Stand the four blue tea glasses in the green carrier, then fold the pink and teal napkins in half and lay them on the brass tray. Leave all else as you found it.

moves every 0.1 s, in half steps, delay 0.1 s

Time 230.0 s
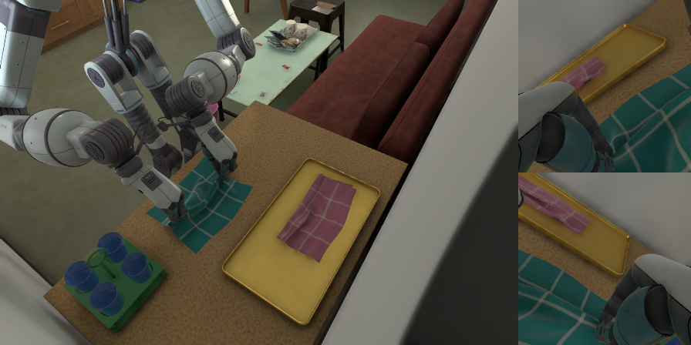C550 R439683370500600500580500440000t522556652i524575655m509556579e315651428 L469690409499600501420499560000t519450654i525433656m508444579e476660535

hold
hold
hold
hold
hold
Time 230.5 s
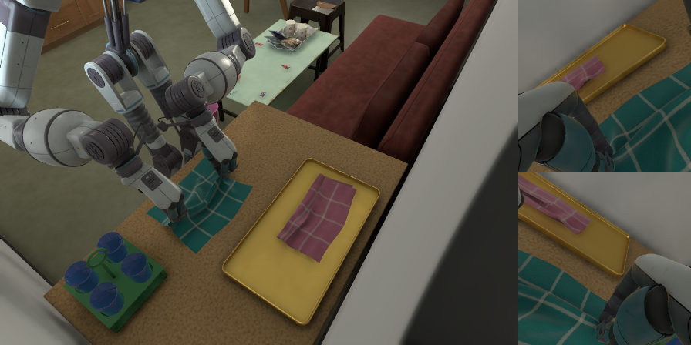C550 R439683370500600500580500440000t522556652i524575655m509556579e315651428 L469690409499600501420499560000t519451654i525433656m508444579e476660535

hold
hold
hold
hold
hold
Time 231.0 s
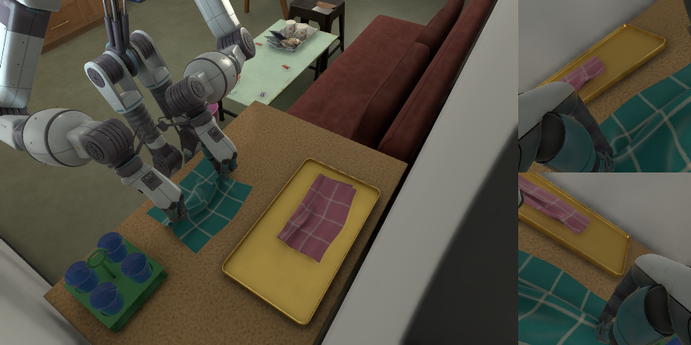C550 R439683370500600500580500440000t522556652i524575655m509556579e315651428 L469690409499600501420499560000t519451654i525433656m508444579e476660535

hold
hold
hold
hold
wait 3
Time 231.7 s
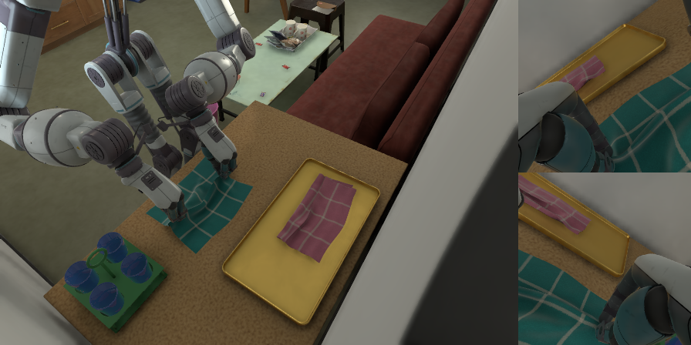C550 R439683370500600500580500440000t522556652i524575655m509556579e315651428 L469690409499600501420499560000t519450654i525433656m508444579e476660535

hold
hold
hold
hold
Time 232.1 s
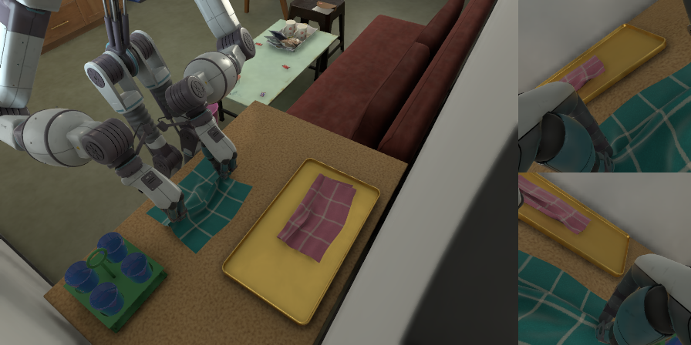C550 R439683370500600500580500440000t522556652i524575655m509556579e315651428 L469690409499600501420499560000t519451654i525434656m508444579e476660535

hold
hold
hold
hold
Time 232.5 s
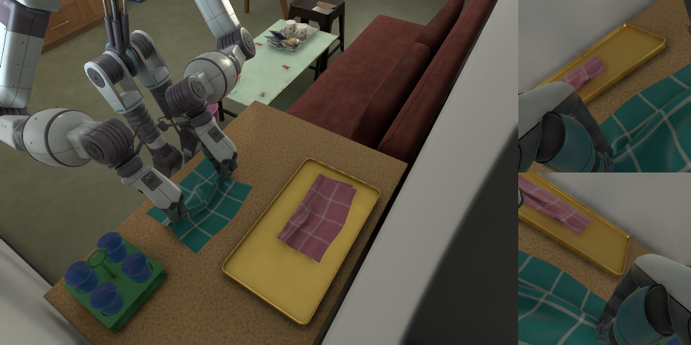C550 R439683370500600500580500440000t522556652i524575655m509556579e315651428 L469690409499600501420499560000t519450654i525434656m508444579e476660535

hold
hold
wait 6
R500478500499500496500 L500478500497500496500
R502454498497500494500 L502452500495500495500e513490494
